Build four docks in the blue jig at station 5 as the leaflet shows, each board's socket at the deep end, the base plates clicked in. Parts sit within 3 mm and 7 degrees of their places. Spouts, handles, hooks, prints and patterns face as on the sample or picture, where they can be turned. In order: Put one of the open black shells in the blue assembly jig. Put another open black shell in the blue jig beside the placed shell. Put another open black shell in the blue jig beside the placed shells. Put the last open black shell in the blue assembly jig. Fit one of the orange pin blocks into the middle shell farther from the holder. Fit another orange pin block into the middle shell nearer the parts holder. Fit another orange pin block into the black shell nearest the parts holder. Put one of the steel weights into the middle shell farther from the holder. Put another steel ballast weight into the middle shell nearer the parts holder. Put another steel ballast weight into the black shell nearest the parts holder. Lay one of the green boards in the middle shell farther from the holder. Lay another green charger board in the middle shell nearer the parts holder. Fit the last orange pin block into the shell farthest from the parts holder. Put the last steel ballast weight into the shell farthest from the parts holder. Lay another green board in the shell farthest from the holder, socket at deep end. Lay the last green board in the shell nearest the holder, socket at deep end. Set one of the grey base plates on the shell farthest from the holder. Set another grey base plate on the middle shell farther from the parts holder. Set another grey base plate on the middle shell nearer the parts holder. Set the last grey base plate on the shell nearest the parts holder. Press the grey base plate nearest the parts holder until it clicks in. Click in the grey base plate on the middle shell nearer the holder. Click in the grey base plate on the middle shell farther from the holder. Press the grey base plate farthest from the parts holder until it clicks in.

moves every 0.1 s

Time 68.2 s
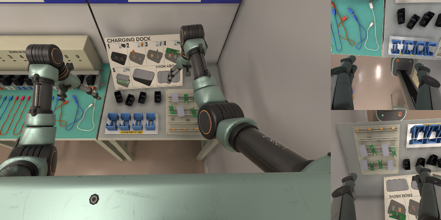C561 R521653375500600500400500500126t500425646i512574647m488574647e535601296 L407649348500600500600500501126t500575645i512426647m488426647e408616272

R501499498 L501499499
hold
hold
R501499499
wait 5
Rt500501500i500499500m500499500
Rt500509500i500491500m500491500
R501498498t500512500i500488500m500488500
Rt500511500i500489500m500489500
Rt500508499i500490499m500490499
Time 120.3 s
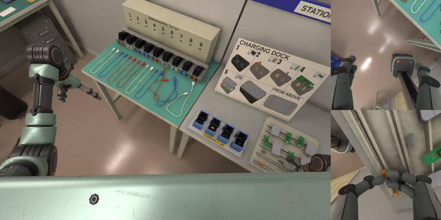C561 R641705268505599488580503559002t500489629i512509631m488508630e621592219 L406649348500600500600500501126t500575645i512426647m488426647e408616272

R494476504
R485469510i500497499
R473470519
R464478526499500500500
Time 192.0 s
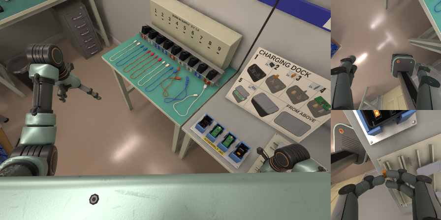C561 R599691274503599488591503542001t500490629i512509631m488506630e613598212 L406649348500600500600500501126t500575645i512426647m488426647e408616273

R461489544
R460495546499500499500i500497499
R460498545498500499500
R461498544
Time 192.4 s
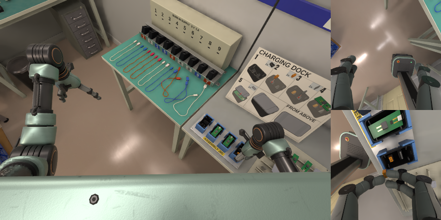C561 R584688293503599486591503542000t500490629i512509631m488506630e590620223 L407649348500600500600500501126t500575645i512426647m488426647e408616273

R462498543499500500500
R462499544499500500500
R462499544499500499500
R462498544499500499500
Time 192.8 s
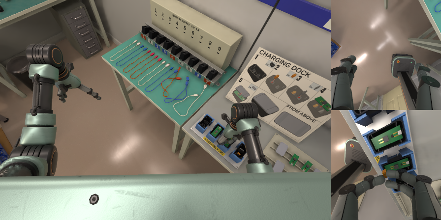C561 R569688311504599484591504542000t500490629i512509631m488506630e568628241 L407649348500600500600500501126t500575645i512426647m488426647e408616272

R461498545
R463499543
R467501538500500500500
R473502532
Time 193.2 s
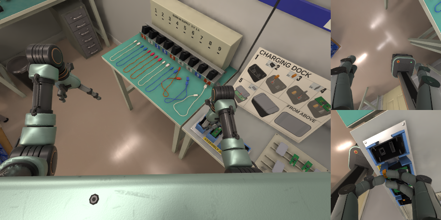C561 R554688329504598483591504542000t500490629i512509631m488506630e553626260 L407649348500600500600500501126t500575645i512426647m488426647e408616272

R484505519500500500500
R492507508
R499506501
hold
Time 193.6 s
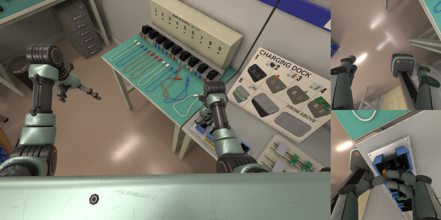C561 R549690334504598482591504542000t500490629i512509631m488506630e549624265 L407649348500600500600500501126t500575645i512426647m488426647e408616272

hold
hold
R501500499
R502504499502500500500
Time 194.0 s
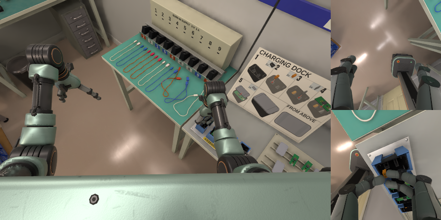C561 R549691335504598482591504542000t500490629i512509631m488506630e549624266 L407649348500600500600500501126t500575645i512426647m488426647e408616272

R503509498503500500500
R502512498503500500500
R501511498
R501510498
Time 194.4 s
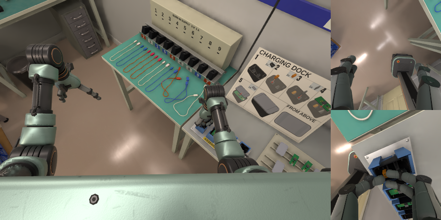C561 R549696335504599486591502542000t500490629i512509631m488506630e550625264 L407649348500600500600500501126t500575645i512426647m488426647e408616272

R501507499
hold
hold
R501500499
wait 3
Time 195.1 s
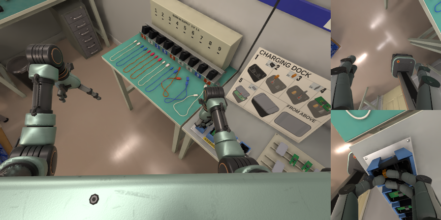C561 R550697335504599486591502542000t500490629i512509631m488505630e550625265 L407649348500600500600500501126t500575645i512426647m488426647e408616272

Rt500501500i500499499
Rt500500501i500499500
Rt500498500i500502500m500502500
Rt500497500i500503500m500503500
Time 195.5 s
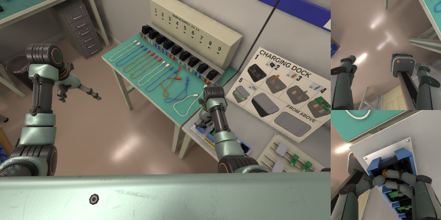C561 R550697335504599486591502542001t500490630i512509631m488505630e550625265 L407649348500600500600500501126t500575645i512426647m488426647e408616272

Rt500495500i500505500m500505500
Rt500494500i500505500m500508501
Rm500508501
Rt500495500m500508501
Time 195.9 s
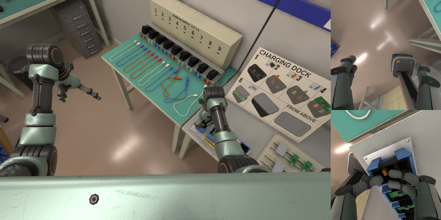C561 R550697335504599486591502542011t500485629i512514631m488512630e550625265 L407649348500600500600500501126t500575645i512426647m488426647e408616272

Rt500496501i500500499m500506501
hold
R502496498t500498502
R504490495t500501502m500500501
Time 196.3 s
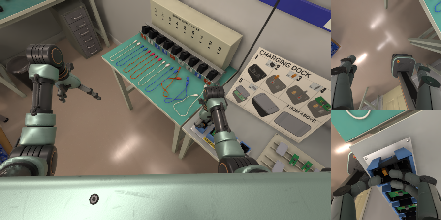C561 R550697335504599486591502542017t500482629i512514630m488517630e550625264 L407649348500600500600500501126t500575645i512426647m488426647e408616272

R513486489501499500500t500502500i500499500
R526487480501498501500t500503499m500499500
R536492472501497501500i500501500m500498500
R543496467502496501500i500500499m500499499
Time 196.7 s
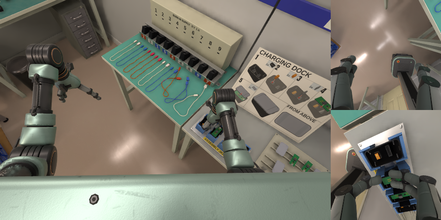C561 R559692327504599487590502544014t500484629i512513630m488516631e557627255 L407649348500600500600500501126t500575645i512426647m488426647e408616272

R544499465503495502500
R545500464503494502500i500501500m500499500
R545500465503494502500i500501501
R545500465503494501500
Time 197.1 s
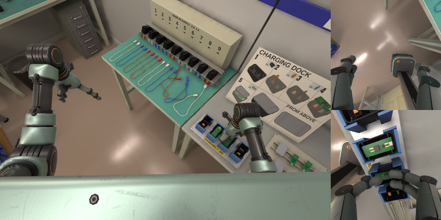C561 R577692313502600492586502551013t500484629i512514630m488515630e576627239 L407649348500600500600500501126t500575645i512426647m488426647e408616272

R544501466503494501500m500499500
R544501466503494501500
R545500465503494502500
R545500464503495502500
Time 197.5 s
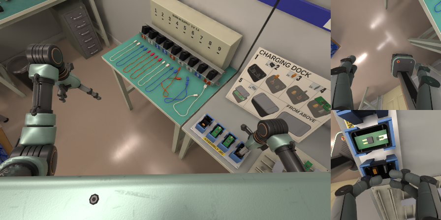C561 R595692299501600496581501559013t500484629i512515631m488514630e599615224 L407649348500600500600500501126t500575645i512426647m488426647e408616272

R544502465502495501500
R544505465502495501500
R539510469502496501500
R530515475502498500500
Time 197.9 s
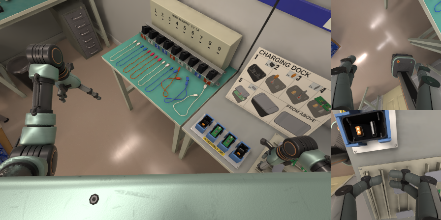C561 R612695286500600499577501564013t500484629i512515631m488514630e617596218 L406649348500600500600500501126t500575645i512426647m488426647e408616273

R518517484
R508514492
R502509498
hold
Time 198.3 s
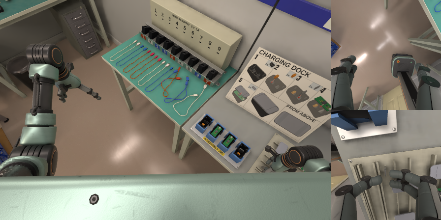C561 R617701282500600500577500564013t500484629i512515631m488514630e616597216 L406649348500600500600500501126t500575645i512426647m488426647e408616273

hold
hold
R499501499
R499505500
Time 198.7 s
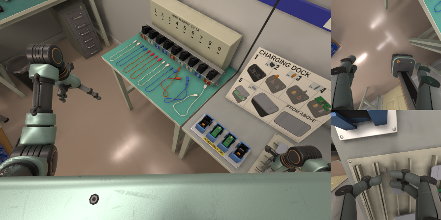C561 R617702282500600500577500564013t500484629i512515631m488514630e616598216 L406649348500600500600500501126t500575645i512426647m488426647e408616272

R498507500
R498508500
R499507499
R500506499
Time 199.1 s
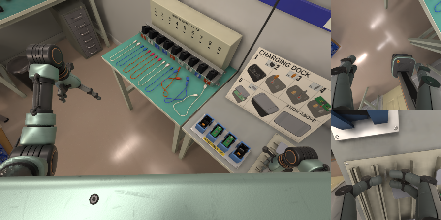C561 R617705282500600500577500564013t500484629i512515631m488514630e613601216 L406649348500600500600500501126t500575645i512426647m488426647e408616272

R500504499
hold
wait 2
Rt500504500i500495500m500495500
hold
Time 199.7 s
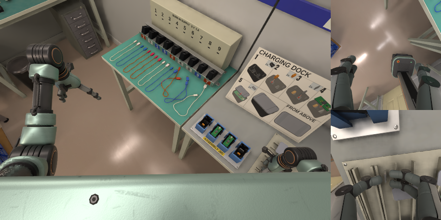C561 R617706282500600500577500564011t500485629i512514631m488513630e612602217 L406649348500600500600500501126t500575645i512426647m488426647e408616272

Rt500504500i500495500m500495500
Rt500504501i500495500m500495500
Ri500495500m500495500
Rt500504500i500495500m500495500
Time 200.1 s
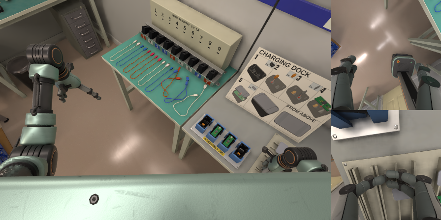C561 R617706282500600500577500564000t500490630i512507631m488507631e612602217 L406649348500600500600500501126t500575645i512426647m488426647e408616272

Rt500504500
Rt500501499i500499499m500499499
R500494499t500501498
R500486500
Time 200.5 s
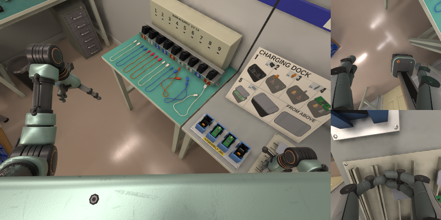C561 R617705282500600500577500564000t500491630i512506631m488506631e612602217 L406649348500600500600500501126t500575645i512426647m488426647e408616272

R496474503t500503498i500498499m500498499
R489463508
R478461517500499500500
R467471527
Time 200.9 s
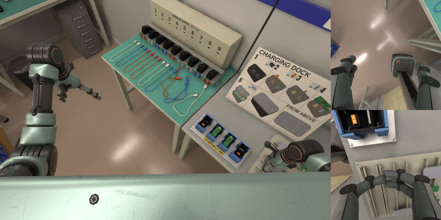C561 R614694285500600500576499565000t500491630i512506631m488506631e619593218 L406649348500600500600500501126t500575645i512426647m488426647e408616273

R459483535500499500500
R456492537500499500500
R454496538500498500500
R454498538500498500500
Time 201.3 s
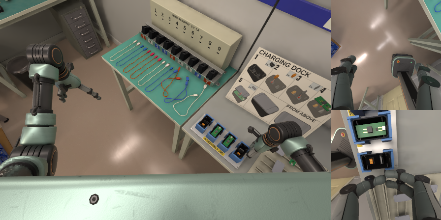C561 R598688299500600500575500566000t500491630i512506631m488506631e603612224 L406649348500600500600500501126t500575645i512426647m488426647e408616272

R454499538500498500500
R453499539500498500500
R455499537500498500500
R455499538500498500500
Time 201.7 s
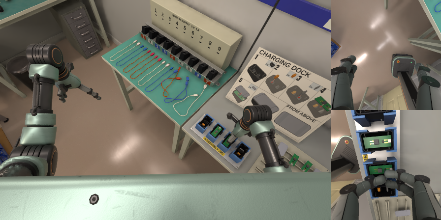C561 R577688317500600500573500568000t500491630i512506631m488506631e579626238 L407649348500600500600500501126t500575645i512426647m488426647e408616272

R456499537
R455500538501498500500
R457501535
R463502530
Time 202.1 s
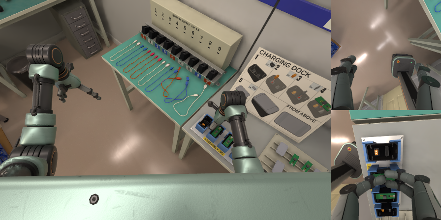C561 R559688333500600500571500570000t500491630i512506631m488506631e559628253 L407649348500600500600500501126t500575645i512426647m488426647e408616272

R474504522
R486507512
R496507503
hold
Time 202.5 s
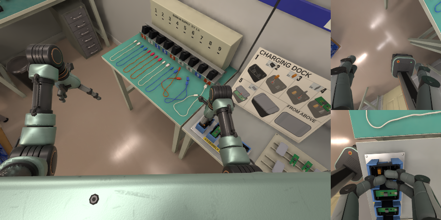C561 R552691339500600500571500570000t500491630i512506631m488506631e553626259 L407649348500600500600500501126t500575645i512426647m488426647e408616272

hold
hold
hold
R501500499
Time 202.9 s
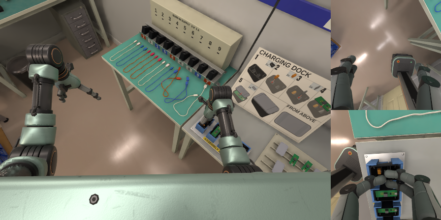C561 R552691339500600500572500570000t500491630i512506631m488506631e553626259 L407649348500600500600500501126t500575645i512426647m488426647e408616272

R504502502
R506505504
R506508504
R504510502
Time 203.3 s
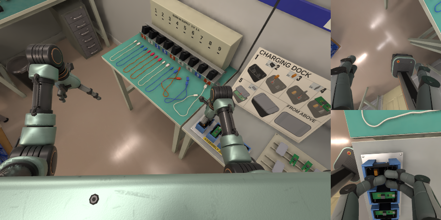C561 R553693341500600500572500570000t500491630i512506631m488506631e554626261 L407649348500600500600500501126t500575645i512426647m488426647e408616272

R502509501
R501507500
hold
hold
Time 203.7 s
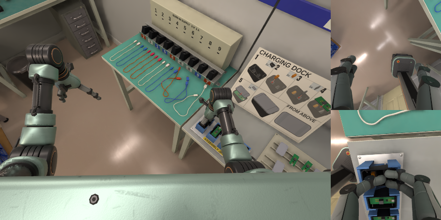C561 R554697341500600500572500570000t500491630i512506631m488506631e555626262 L407649348500600500600500501126t500575645i512426647m488426647e408616272

hold
Rt500501499i500499499m500499499
R500500499t500500501i500499500m500499500
Rt500498500i500502500m500502500
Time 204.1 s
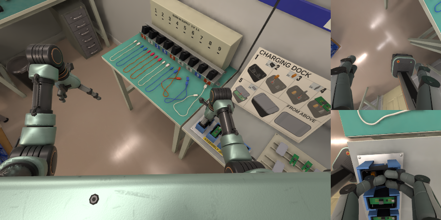C561 R554697341500600500572500570000t500491630i512506631m488506631e555626262 L407649348500600500600500501126t500575645i512426647m488426647e408616272

Rt500497500i500503500m500503500
Rt500493499i500509500m500509500
Ri500509500m500509500
Rt500495500
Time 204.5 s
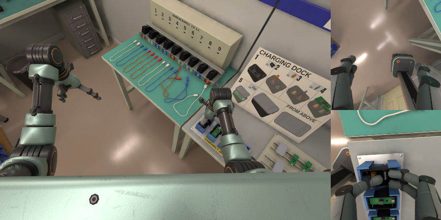C561 R554697341500600500572500570012t500484629i512514631m488514631e555626262 L407649348500600500600500501126t500575645i512426647m488426647e408616272

Rt500498500
hold
hold
R504496498
R508490495
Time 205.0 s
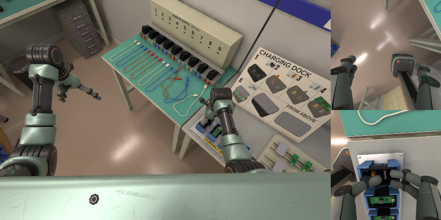C561 R554696341500600500572500570016t500483629i512516631m488516631e555626262 L407649348500600500600500501126t500575645i512426647m488426647e408616272

R519488490500501500500
R533491483500502500500
R545495478499503500500
R552498475499503499500
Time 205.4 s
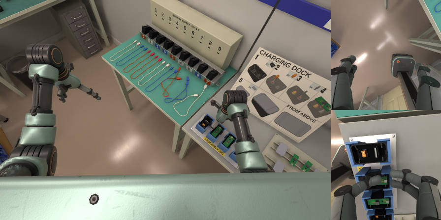C561 R566693335500600500573500568016t500483629i512516631m488516631e565627255 L407649348500600500600500501126t500575645i512426647m488426647e408616272

R554499474499504499500
R554499474499504499500
R553499474499505499500
R552499474499505499500
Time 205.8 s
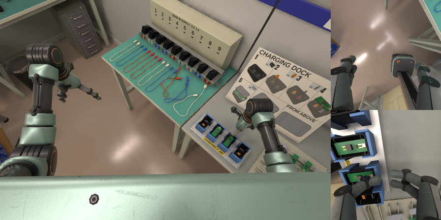C561 R590693323502600498578499563016t500483629i512516631m488516631e583624246 L406649348500600500600500501126t500575645i512426647m488426647e408616272

R552499474499505498500
R554499474498505498500
R552500474499505499500
R553500474499505499500
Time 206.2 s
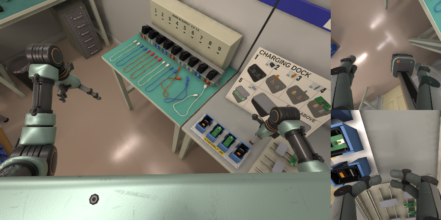C561 R611693313504600496582499557016t500483629i512516631m488516631e601615239 L406649348500600500600500501126t500575645i512426647m488426647e408616272

R552499474499505498500
R553499474499505498500
R552499474499505498500
R553499474499505498500
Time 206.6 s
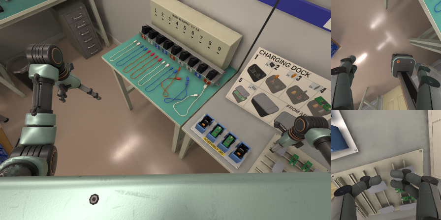C561 R633693302506600494586498551016t500483629i512516631m488516631e614604234 L406649348500600500600500501126t500575645i512426647m488426647e408616272

R553500474499504499500
R552503474499503499500
R547508476500503499500
R537515481500502499500
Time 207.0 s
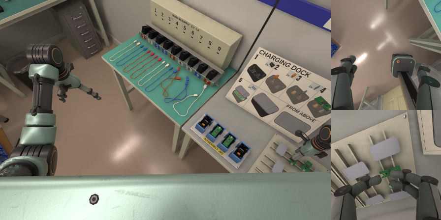C561 R653696292506600493588498547016t500483629i512516631m488516631e620597234 L406649348500600500600500501126t500575645i512426647m488426647e408616272

R525517487500501499500
R510515493
R501510498
R499504499
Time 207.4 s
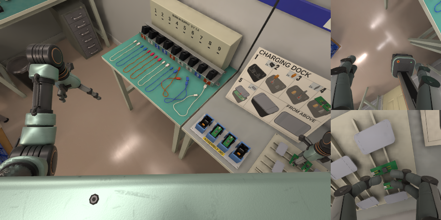C561 R658702290507600493588497547016t500483629i512516631m488516631e618600237 L406649348500600500600500501126t500575645i512426647m488426647e408616272

hold
hold
R499500499
R498504500
R497507500
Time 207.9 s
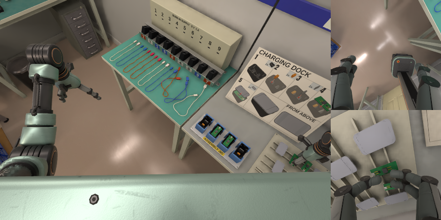C561 R658702290507599493588497547016t500483629i512516631m488516631e617601238 L406649348500600500600500501126t500575645i512426647m488426647e408616272

R498508500
R499507500
R499505499
R499503499
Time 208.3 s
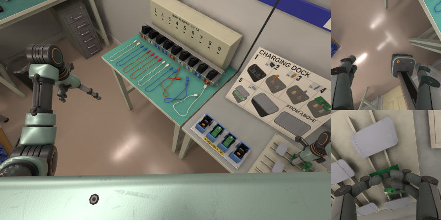C561 R657706290507599493588497547016t500483629i512516631m488516631e615604240 L406649348500600500600500501126t500575645i512426647m488426647e408616272

hold
hold
hold
Rt500506500i500495500m500495500
hold
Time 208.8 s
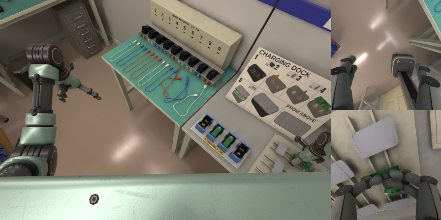C561 R657706290507599493588497547011t500486629i512514631m488514631e614604240 L406649348500600500600500501126t500575645i512426647m488426647e408616272

Ri500495500m500495500
Rt500504500i500495500m500495500
Ri500495500m500495500
Rt500498500i500500499m500495500
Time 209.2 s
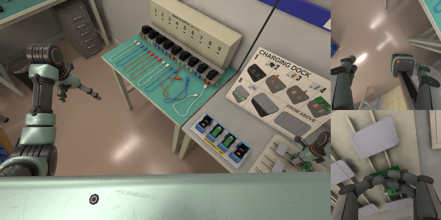C561 R657706290507599493588497547004t500489630i512511632m488508631e615604240 L406649348500600500600500501126t500575645i512426647m488426647e408616272

Rt500500499i500498499m500498500
Rt500502498i500497498m500500499
R500494499
R499486500
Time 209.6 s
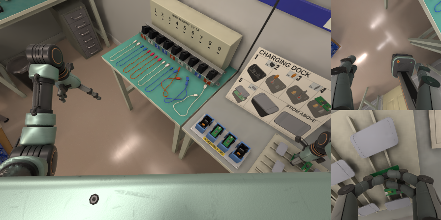C561 R657705290507599493588497547004t500488630i512511631m488507630e615604240 L406649348500600500600500501126t500575645i512426647m488426647e408616272

R493477503500498500500
R482472507500492500500
R470474511500485502500
R462481515499478503500
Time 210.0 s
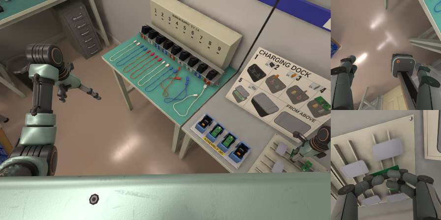C561 R649695294507600494581498559004t500488630i512511631m488507630e619598234 L406649348500600500600500501126t500575645i512426647m488426647e408616272

R458488517499474503500
R457494518499470503500
R460497517500469504500
R461498517500467504500
